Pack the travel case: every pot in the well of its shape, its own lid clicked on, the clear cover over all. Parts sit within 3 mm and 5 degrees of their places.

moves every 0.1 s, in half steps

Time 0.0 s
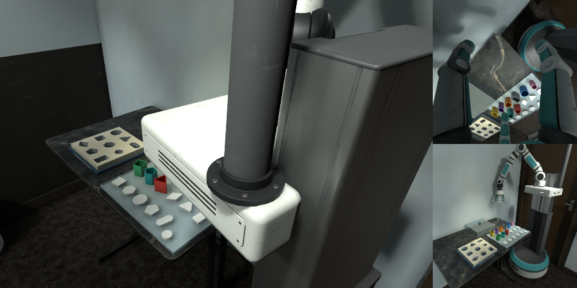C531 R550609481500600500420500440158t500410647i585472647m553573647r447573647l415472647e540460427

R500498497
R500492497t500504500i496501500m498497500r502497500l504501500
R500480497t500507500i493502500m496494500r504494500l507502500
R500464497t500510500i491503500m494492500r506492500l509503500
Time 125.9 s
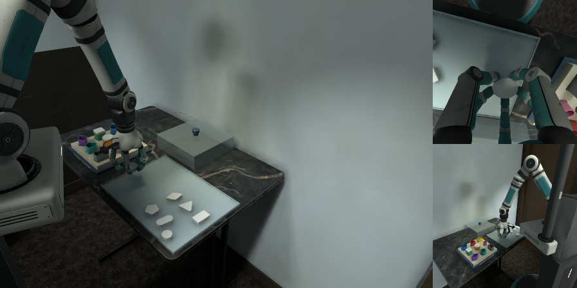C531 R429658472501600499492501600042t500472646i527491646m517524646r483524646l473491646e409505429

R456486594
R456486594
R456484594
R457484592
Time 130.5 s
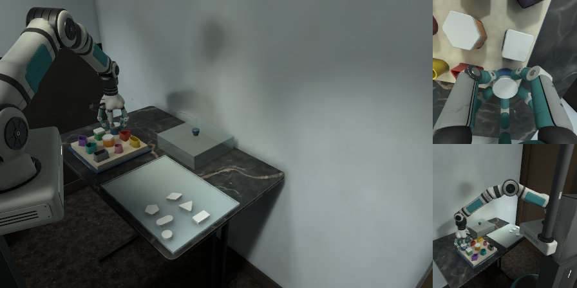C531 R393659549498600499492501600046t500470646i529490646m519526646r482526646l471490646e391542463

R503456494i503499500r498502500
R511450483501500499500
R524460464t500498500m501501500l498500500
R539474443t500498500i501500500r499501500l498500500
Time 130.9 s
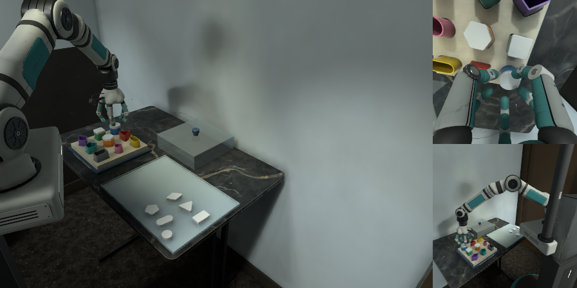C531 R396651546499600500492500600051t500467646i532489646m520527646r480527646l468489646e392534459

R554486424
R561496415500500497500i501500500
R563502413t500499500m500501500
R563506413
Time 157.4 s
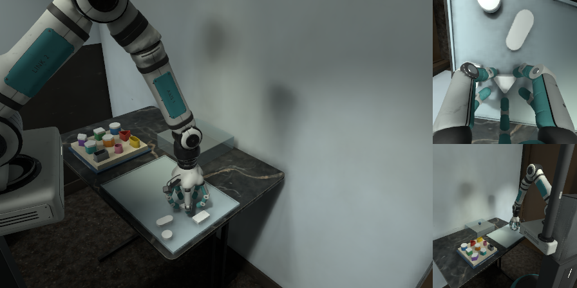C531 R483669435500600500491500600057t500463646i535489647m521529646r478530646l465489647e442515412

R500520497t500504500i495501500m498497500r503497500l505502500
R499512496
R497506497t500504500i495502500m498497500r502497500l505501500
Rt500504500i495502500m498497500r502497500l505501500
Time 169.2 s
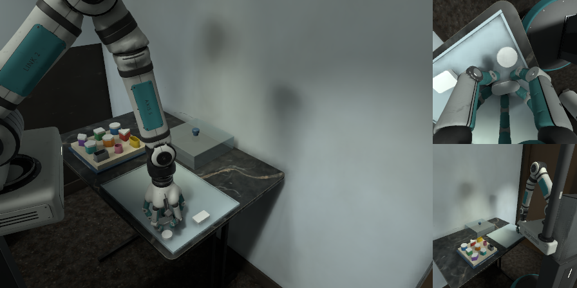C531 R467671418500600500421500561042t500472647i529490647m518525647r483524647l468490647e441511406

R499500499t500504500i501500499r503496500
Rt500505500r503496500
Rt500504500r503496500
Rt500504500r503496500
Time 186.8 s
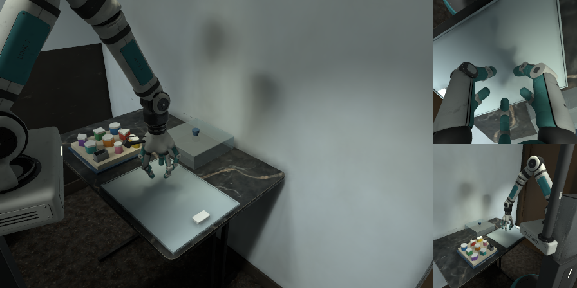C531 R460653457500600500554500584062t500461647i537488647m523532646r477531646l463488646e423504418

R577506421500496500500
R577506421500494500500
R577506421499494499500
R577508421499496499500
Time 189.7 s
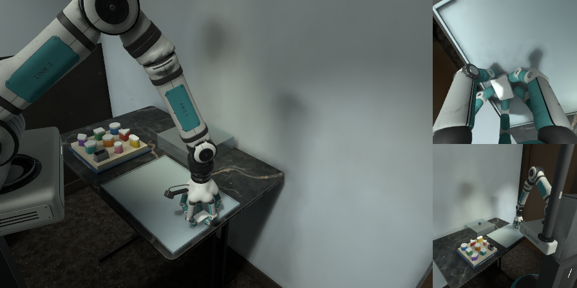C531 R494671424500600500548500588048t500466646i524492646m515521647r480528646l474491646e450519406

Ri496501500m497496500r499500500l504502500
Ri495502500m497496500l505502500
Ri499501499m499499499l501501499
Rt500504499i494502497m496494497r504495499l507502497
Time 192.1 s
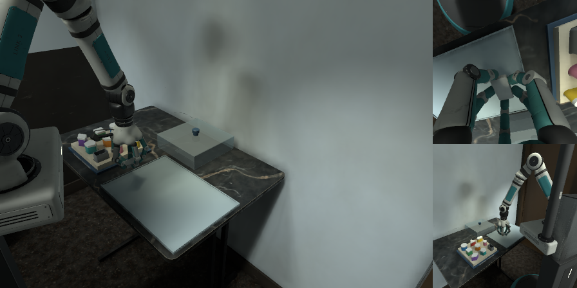C531 R427653472501600500546500589041t500468646i519494645m512517646r480527646l476492646e406502424

R412484562
R412484562
R414486562i488501495m491492494r507488495
R419490560501498501500
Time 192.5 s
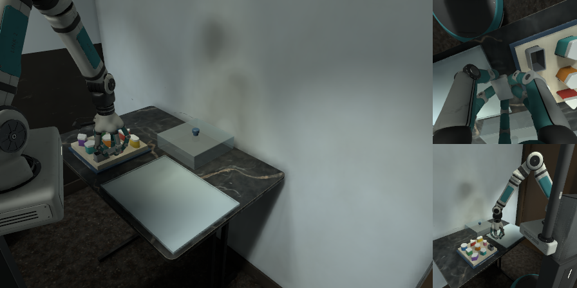C531 R408650485501600500546500589041t500468646i519494645m512517646r480526646l476492646e397503429

R426496553
R437504545
R456518530
R473526519
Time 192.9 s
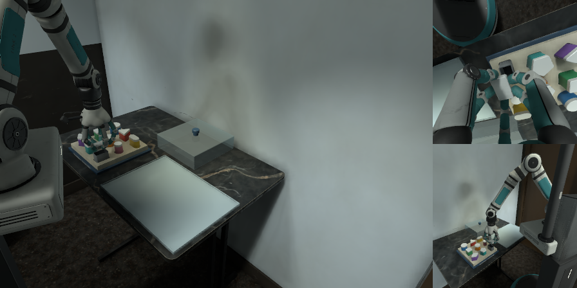C531 R395651495501600500545500589041t500468646i519494646m512517646r480526646l476492646e391506435

R487524507
R497516500
R500508497
hold
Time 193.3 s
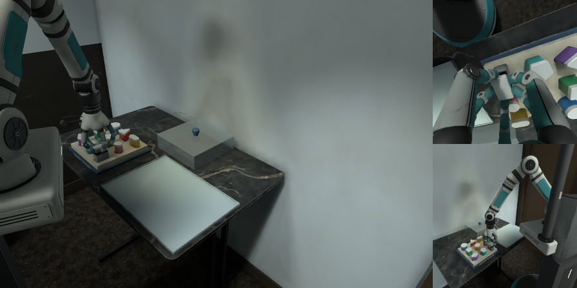C531 R393655496500600500545500589041t500468646i519494646m512517646r480526646l476492646e391509438

hold
hold
R500500500497500500500
R500504500491502497500
R499508501490502496500
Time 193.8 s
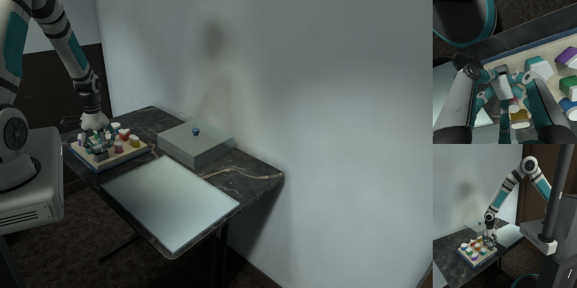C531 R393656496501600497546502589041t500468646i519494646m512517646r480526646l476492646e390510439

R500508500
R500506497t500510496m491493495l516506492
R500508497
R500508497
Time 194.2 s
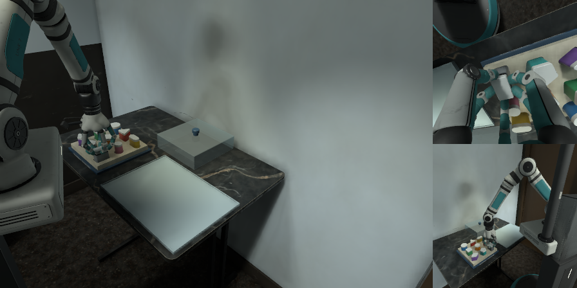C531 R393658496502600495546504589041t500468646i519494646m512517646r480526646l476492646e390512441

R500508497
R501508499
R500508500
R499510499
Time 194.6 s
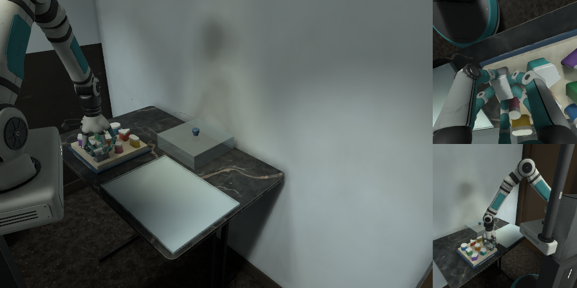C531 R393660496502600495546504589041t500468646i519494646m512517646r480526646l476492646e390512442

R500514497
R500514497i489500495m492493495r507487494
hold
Rt500509496i488504493m493490493r509490495l515505492
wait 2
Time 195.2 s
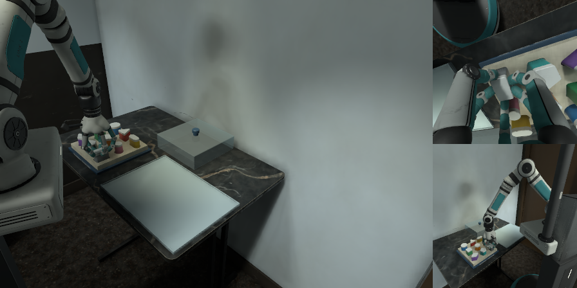C531 R393660497502600495546503589040t500468645i519494645m512516644r481526645l476492646e390513443

R501504496t500505498i494502497m496495497r504494498l508503497
R501500496t500500501i500500501m500500501r499500500l500500501
R500500497t500499500
R500500497i500499500m500501500r499500500l499500500
Rt500499499i500499499r500500499
R500496497t500499500i501499499m500501499r500501500l499500499
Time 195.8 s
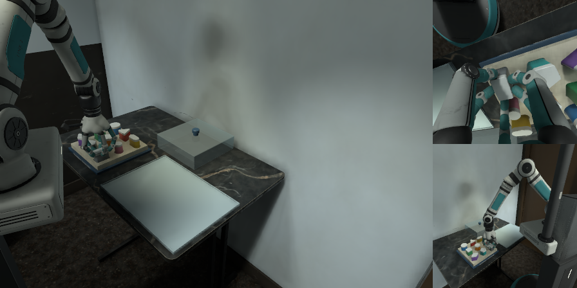C531 R393660497502600495546504589044t500466646i520494646m513517645r479528645l474491647e390513442

R501478496501500501500t500495500i505498500m503505500r497504500l495498499
R504456499506500503500t500493501i513495501m508512501r495507501l489497500
R520448505509500503500i514495501m509513501r496506501
R541452512506500503500t500498501i511496501r498503501
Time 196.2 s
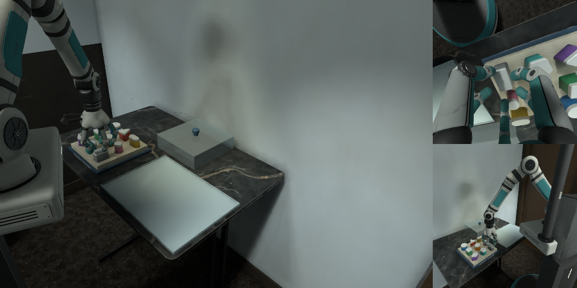C531 R395653497501600498546501589061t500459646i531490646m519526646r475533646l465489646e391508437

R568464525t500501500m503505501r500500501l498499500
R588474533i498501501m499499501l502501500
R598484537t500505500i494502500m497495501r503497500l506502500
R599486539501500499500t500507500i490503500m495492500r505494500l509503500
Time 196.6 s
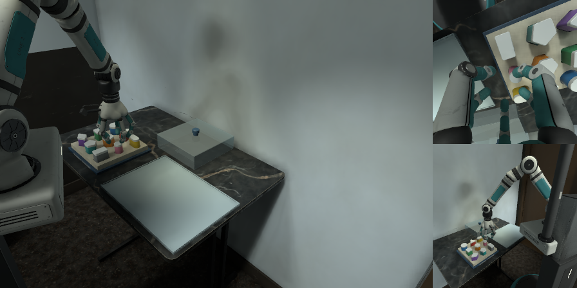C531 R412647504499600499546501589061t500461646i533489647m521529647r476533647l465489647e399509437

R599488539t500510500i495502500m497495500r506492500l505501500
R601488537t500505500i495502500m496495500r507491500l505502500
R601488537t500505500r503496500l504501500
R601488537t500504500r503496500
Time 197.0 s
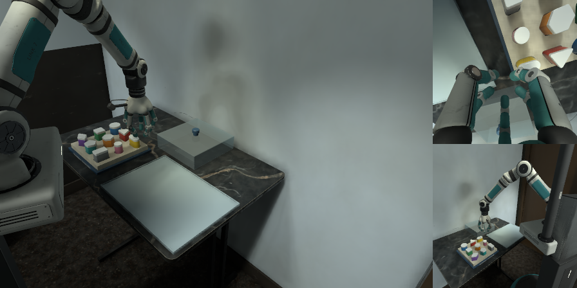C531 R434645513500600500546501589043t500470647i526492647m517523647r482524647l472491647e409514440

R601488537t500503499i495501498m497496498r502497498l504501498
R601488537t500501500i500500499m500500499r501499500l501500500
R599486536t500501500i501500500m500501500r501499500
R599488536
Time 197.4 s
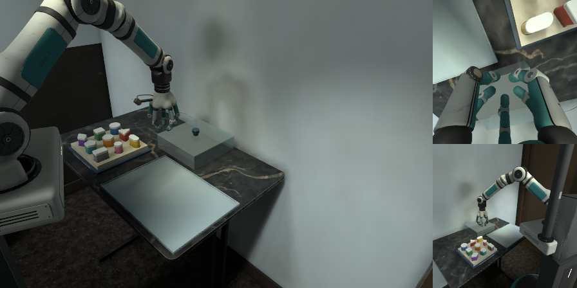C531 R456642521500600499546501589038t500473646i524492646m515521646r484522646l475491646e419523445

R598488537
R594492536
R582498530
R571506525
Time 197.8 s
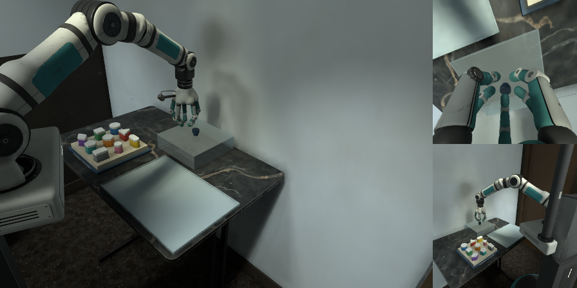C531 R476641529500600499546501589038t500473646i525492646m515522647r484522646l474491647e428536449

R550518518
R530526510
R511524503
R503516500
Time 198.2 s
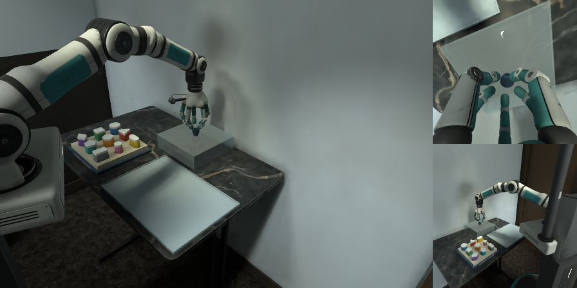C531 R483646532500600499546501589038t500473646i525492646m515522647r484522646l474491647e432546452

hold
R499500499
hold
hold
R501500499
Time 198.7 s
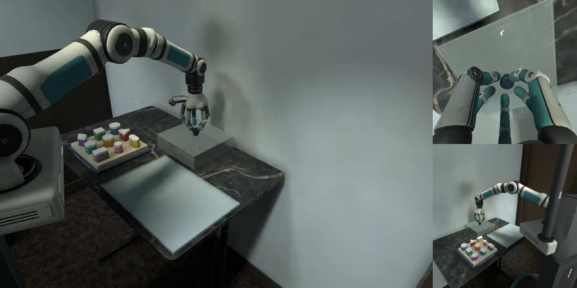C531 R483648532500600500546500589038t500473646i525492646m515522647r484522646l474491647e433547452

R501502501
R501504501
R501506501
R501508501
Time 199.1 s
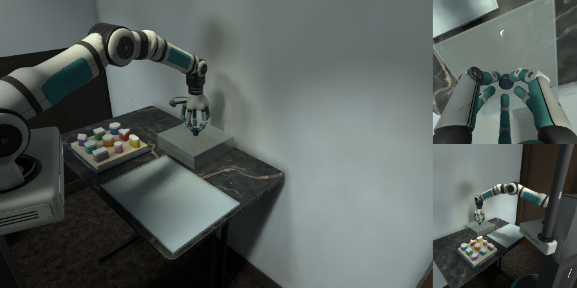C531 R484649533500600500546500589038t500473646i525492646m515522647r484522646l474491647e433549452

R501510501
R500516500
R499522499t500501500i499500500m499499500r501499500l502501500
R499518499t500504500i496501500m497496500r503496500l505502500
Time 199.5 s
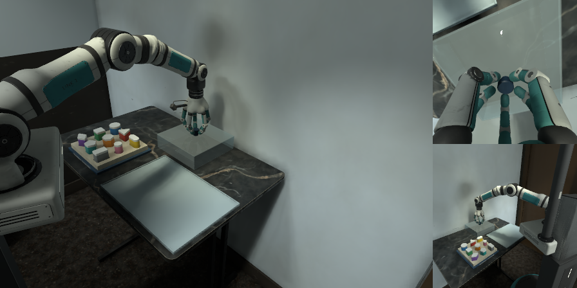C531 R484653534500600500546500589036t500474646i525492646m515521647r485521646l475492647e434552453

R500510497t500504500
Rt500504500i496501500m497496500r503496500l505502500
R499500496t500504500i496501500m500499500r503496500l505502500
Rt500502500i501500500r499500500l503501500
Rt500508496i488504494m492488493r508489493l513504493
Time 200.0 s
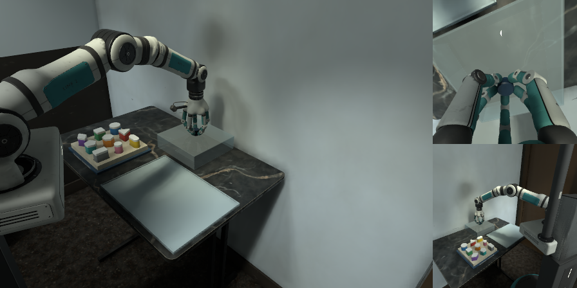C531 R484654534500600500546500589030t500478647i522493647m514519647r487518647l480493648e434553454

Rt500516490i476508485m484478484r515479484l524508484
Rt500519488i472509481m482475480r517476481l527509480
Rt500514491i478507486m485480485r514481486l522507485
R499492499t500514492i478507487m485480486l522507486
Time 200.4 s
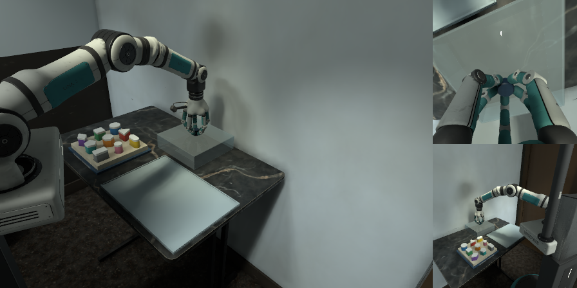C531 R484655534500600500546500589026t500480645i520494645m513518646r488517646l481494646e434553454

R499474499
R497450497t500515492i477507486m485479485r515480486l523509485
R493428496t500518490i474508483m483477482r517478483l526510482
R482420496t500520488i471509480m481474479r519476480l529510479
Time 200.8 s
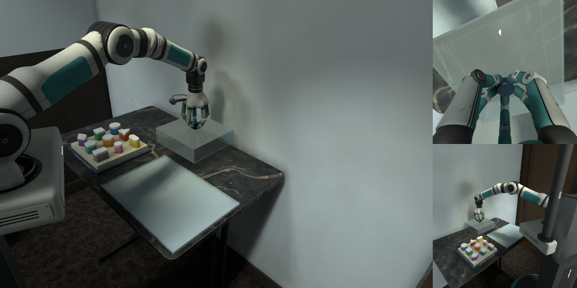C531 R484645533500600500546500589026t500480645i520493646m513517646r488517646l481494646e433548452

R456428493t500521487i470510479m480474478r519475478l530510478
R431444488
R411462485
R399474485
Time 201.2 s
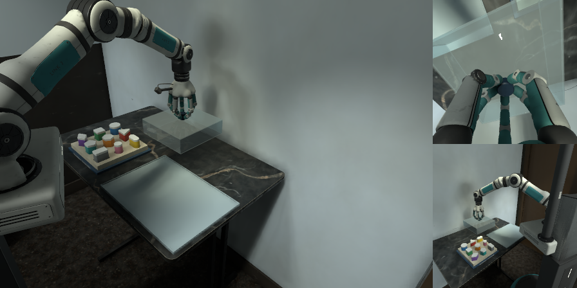C531 R468635531500600500546500589025t500480645i520493645m513517646r488517646l481494646e425533449

R394482486
R394484486
R395486484
R395486484
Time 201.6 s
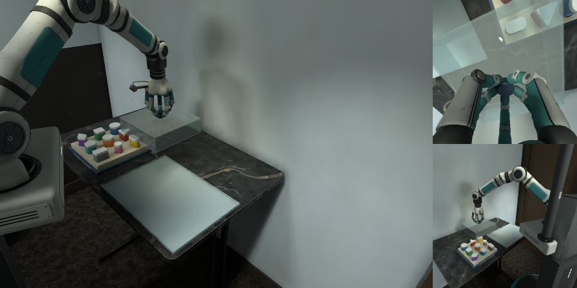C531 R445633529501600500546500589025t500480645i520493645m513517646r488517645l482494646e414521445

R395486484
R392486484501502501500
R392486484
R395486484
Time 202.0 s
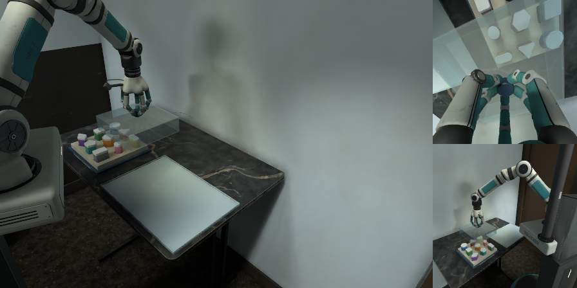C531 R423631526500600501547499588025t500480645i520493645m513517646r488517645l482494646e403514442

R395488484499500501500
R397490486
R402500485
R414512485
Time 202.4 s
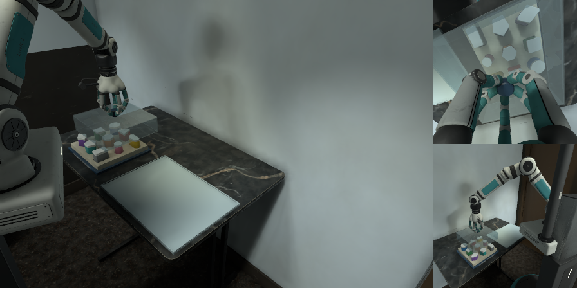C531 R401631523500600500547500588025t500480645i520493645m513517646r488517645l482494646e394510439

R435528489
R459540493i470511479m479475478r520475479l530511478
R482544496
R494540497
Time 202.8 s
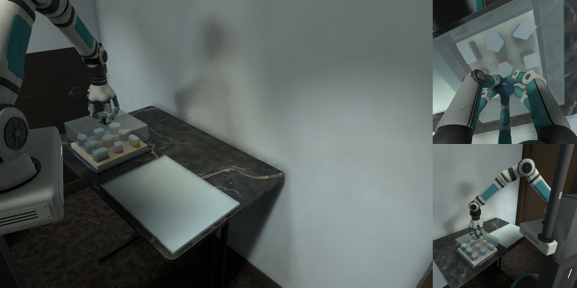C531 R394640522500600500547500588025t500480645i520494645m513518646r488517646l481494646e390512442

R500528497
R500516497
R500504497
R500500497
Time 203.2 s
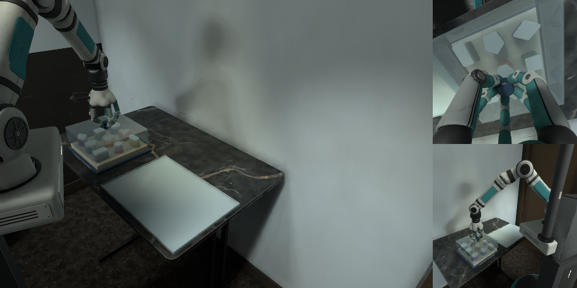C531 R394644522500600500547500588025t500480645i520494645m513518646r488517646l481494646e391514444

hold
hold
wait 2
R499500496503502500500
R499504496
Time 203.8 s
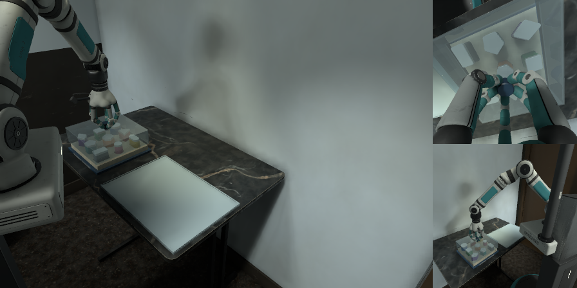C531 R394645522500600501548499588025t500480645i520494645m513518646r488517646l481494646e391514444

R499506496501500499500
R499506499
R499506499
R500506497
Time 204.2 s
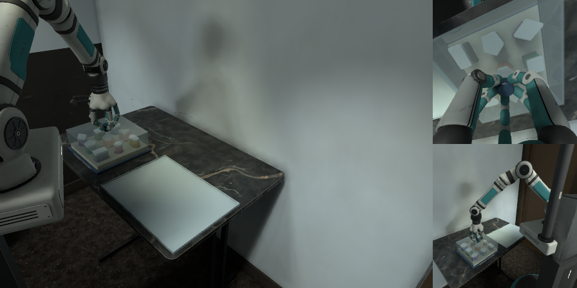C531 R393647522500600501547499588025t500480645i520494645m513518646r488517646l481494646e390515445

R500506497
R500506497
R499506499
R500506497
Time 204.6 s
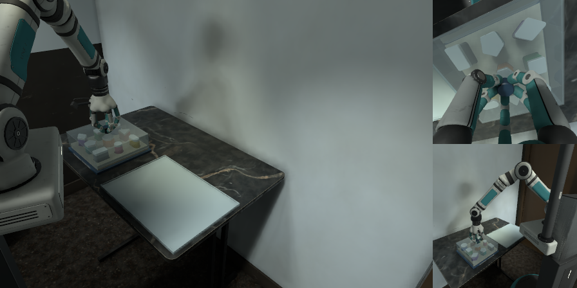C531 R393649522500600501547499588025t500480645i520494645m513518646r488517646l481494646e390516446

R500506497t500520488i471511479m478475478r520475478
R500508497
R499508499
R499504499
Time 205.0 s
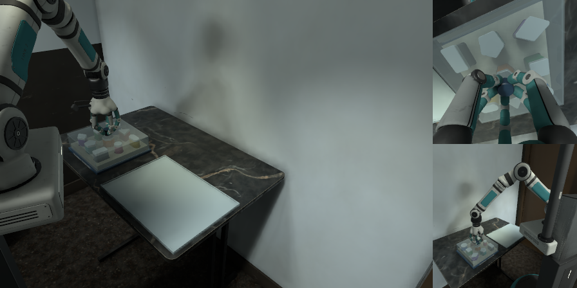C531 R393652522500600501547499588025t500480645i520494645m512518646r488517646l481494646e390518447

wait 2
R500500497t500510495i484506491m488486491r511486491l516506491
R500502497t500499500i499500500m500499500r500499500l501500500
Ri501500500m500501500r500501500l499500500
hold
Rt500500499i500500499m500500499r500500499l500500499
R500500497t500499500i501500500m500501500r500501500l500500499
R500492497t500495500i504499500m503504500r497504500l496499500
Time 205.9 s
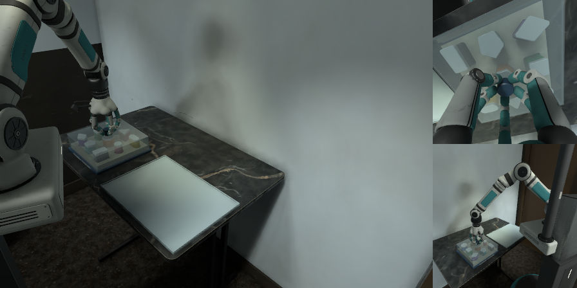C531 R393652522500600501547499588030t500478645i522493646m514520646r486519646l479493646e390518448

R500480497t500491501i508497500m505506500r495507500l490497500
R500460497
R500444497t500496501i504498501r498503501l495498501
R500426497
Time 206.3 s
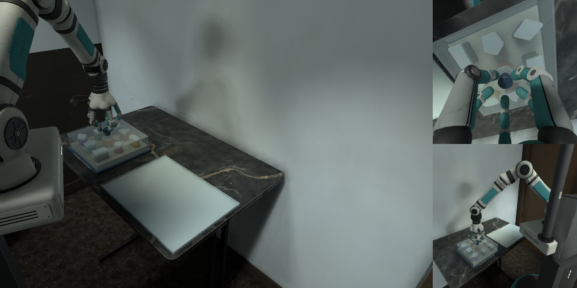C531 R393644522500600501547499588046t500469646i529490646m518525646r482525646l470490646e390514444

R500414497
R499418499
R499432499m500499500
R499454499
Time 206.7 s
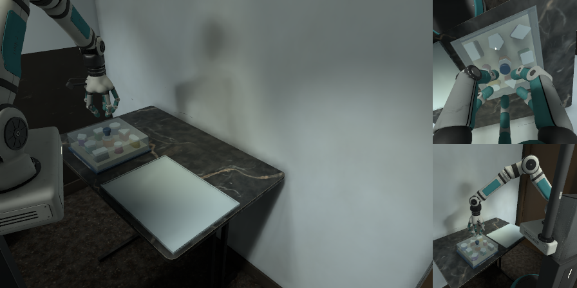C531 R393628522500600501547498588046t500469647i530490647m519526646r482525647l470490647e390508437

R501472499
R500488497
R500494497
hold
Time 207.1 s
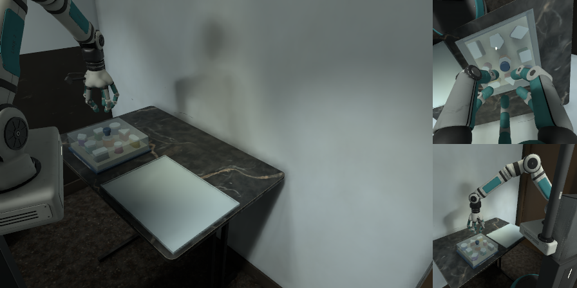C531 R393625522500600501547499588046t500469647i530490647m519525646r482525647l470490647e390507435

hold
hold
hold
hold
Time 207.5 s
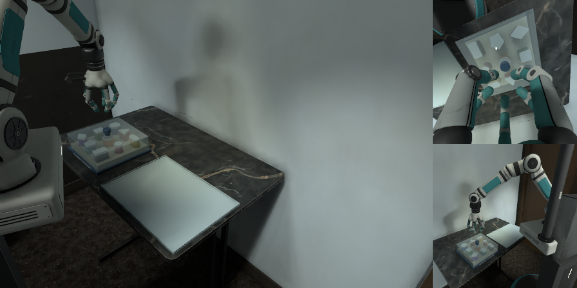C531 R393625522500600501547499588046t500469647i530490647m519525646r482525647l470490647e390507435

hold
hold
hold
hold
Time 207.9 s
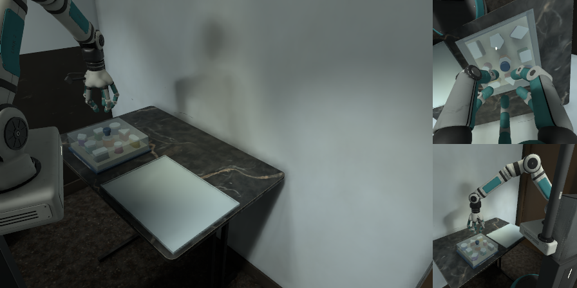C531 R393625522500600501547499588046t500469647i530490647m519525646r482525647l470490647e390507435

done
